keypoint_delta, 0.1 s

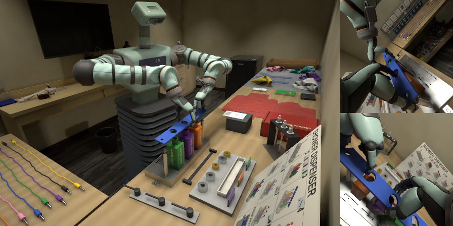R 40 357 722, -12 99 10, 80 15 -58, 38, tips 13 14 104, 21 65 105, 5 65 105. L 117 354 820, -1 100 -2, 58 2 81, 48, tips 18 4 105, 16 -75 106, 5 -38 53. Base. Camera 544, -2 40 92, 100 6 0

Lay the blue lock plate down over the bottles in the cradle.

R500499500511503492488499509t502523494i498484497m499488497 L501500500501500503496499496t501502500i503498500m500500500
